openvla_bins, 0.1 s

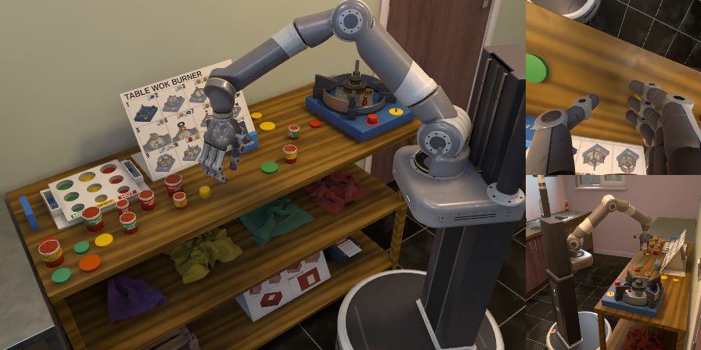R -118 -19 1575, -1 84 55, -64 41 -64, 49, tips 0 -37 176, 30 35 178, 0 35 178, -30 35 178. Base. Camera 1010, -4 -80 -60

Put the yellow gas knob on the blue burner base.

114 133 126 128 128 128 82 128 128 128 128 128 128 128 128 128 128 128 128 128 128 128
